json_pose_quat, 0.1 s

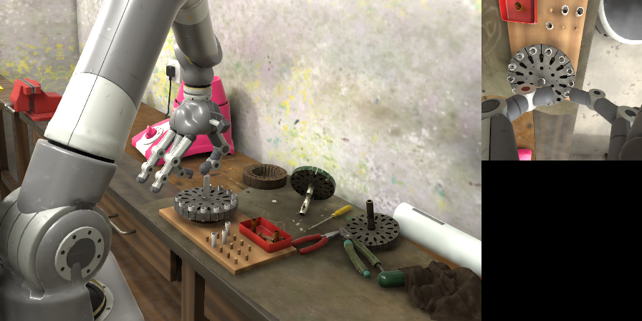R 416 414 135, 1 1 -100, -98 -22 -1, 20, tips 0 -23 158, 30 120 161, 0 20 160, -30 119 162. Camera -4 -672 611, 41 84 -35, 91 -42 5
{"arm": {"position": [0.416, 0.414, 0.135], "rotation": [0.004, -0.782, 0.624, -0.001], "gripper": 0.020, "thumb": [0.000, -0.023, 0.158], "index": [0.030, 0.120, 0.161], "middle": [0.000, 0.020, 0.160], "ring": [-0.030, 0.119, 0.162]}}

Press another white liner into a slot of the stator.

{"arm": {"position": [0.441, 0.370, 0.130], "rotation": [0.000, -0.771, 0.637, -0.002], "index": [0.030, 0.123, 0.158], "ring": [-0.030, 0.124, 0.158]}}
